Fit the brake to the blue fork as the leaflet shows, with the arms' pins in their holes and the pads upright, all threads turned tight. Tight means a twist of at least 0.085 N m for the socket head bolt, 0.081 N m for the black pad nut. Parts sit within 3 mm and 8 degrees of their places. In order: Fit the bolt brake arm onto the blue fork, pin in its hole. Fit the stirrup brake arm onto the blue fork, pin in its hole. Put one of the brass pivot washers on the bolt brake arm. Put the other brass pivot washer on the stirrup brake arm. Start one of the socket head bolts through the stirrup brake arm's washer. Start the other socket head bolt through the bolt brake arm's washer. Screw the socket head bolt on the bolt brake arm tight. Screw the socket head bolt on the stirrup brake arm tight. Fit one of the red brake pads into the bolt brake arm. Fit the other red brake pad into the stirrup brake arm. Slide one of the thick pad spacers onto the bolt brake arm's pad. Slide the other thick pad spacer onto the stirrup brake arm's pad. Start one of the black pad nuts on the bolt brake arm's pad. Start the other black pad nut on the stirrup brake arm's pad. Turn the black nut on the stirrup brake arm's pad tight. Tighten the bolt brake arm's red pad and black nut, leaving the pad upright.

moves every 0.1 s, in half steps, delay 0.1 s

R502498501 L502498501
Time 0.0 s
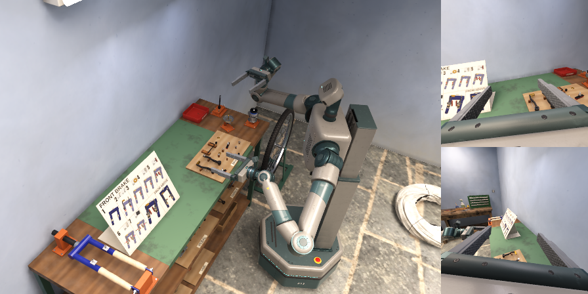C541 R543786703429520433435517574128e584847788 L517837609417516554554498584128e611860504

hold
L502496501502500501500
L499492502504500501500
L497486503506500502500e493498502
L496480507510500503500e488492505
L493474508511500503500e487492502
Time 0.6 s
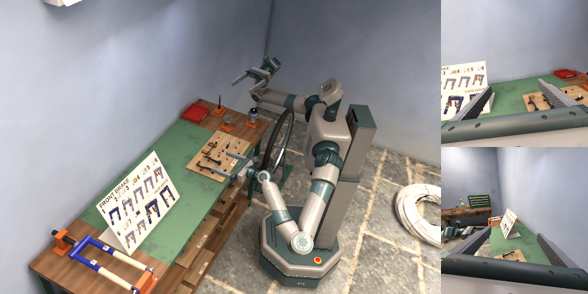C541 R543786703429520433435517574128e584847788 L516836609417514554554497584128e611860505

L493468510515500505500e486494504
L492462512517500505500e484492506
L493458517521500506500e482490505
L494454519523502507500e479488506
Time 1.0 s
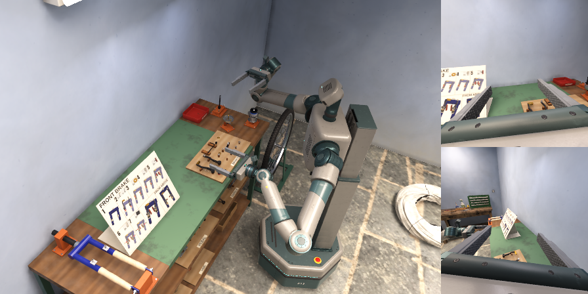C541 R543786703429520433435517574128e584847788 L515831611417508555554490583128e609858505

L495450524525504508500e477488506
L494446525525508506500e475488505
L498442529527510506500e475484507
L501442532529512507500e475484505
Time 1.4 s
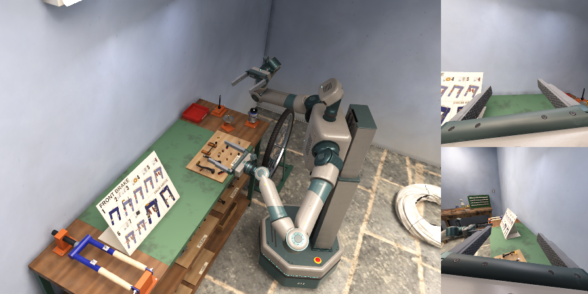C541 R543786703429520433435517574128e584847788 L513822615418496558557480580128e605856506

L506440535529514507500e473480506
L511440539529518507500e473480506
L516440543527520506500e470476508
L519442548525524506500e471476506
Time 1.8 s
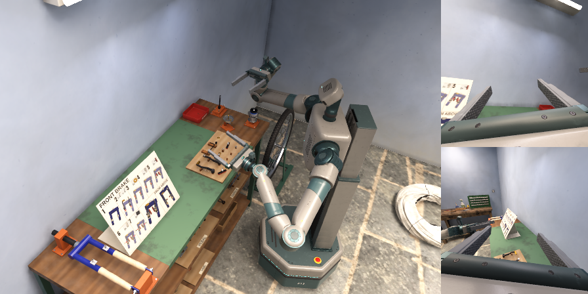C541 R543786703429520433435517574128e584847788 L514812621424483563564469570128e601853507

L526446552524528503500e469470507
L529452555523532501500e469468507
L535460557520534498500e470466508
L539468558514536496500e470462510
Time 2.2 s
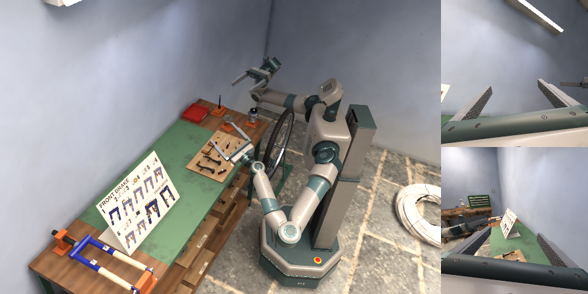C541 R543786703429520433435517574128e584847788 L518804630435472571575461553128e596848508

L542476561510536495500e470462508
L544488561505538491500e470458510
L545498559502538488500e472458508
L545510558496538484500e475456507
